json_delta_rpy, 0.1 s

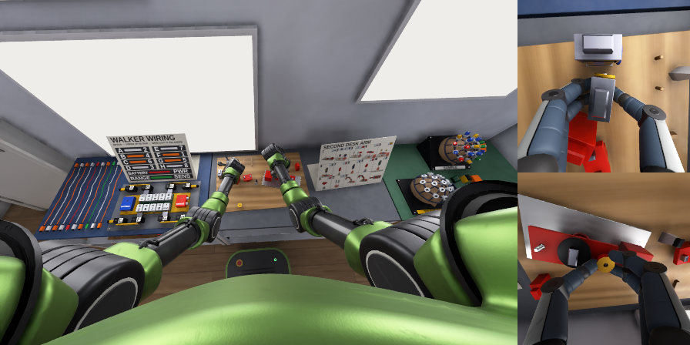R 578 -162 806, 1 7 -100, -4 100 7, 13, tips 0 -15 144, 12 15 145, -12 15 146. L 625 136 764, 6 34 -94, 98 -18 0, 13, tips 0 14 144, 12 -16 146, -12 -16 146. Base. Camera 99 -6 1703, 49 -4 -87, -8 -100 0

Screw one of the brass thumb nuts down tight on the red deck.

{"right": {"position": {"x": -0.4, "y": 0.2, "z": -0.1}, "rotation": {"roll": 0.0, "pitch": 0.0, "yaw": -11.8}, "grip": 0.00}, "left": {"grip": 0.00}}
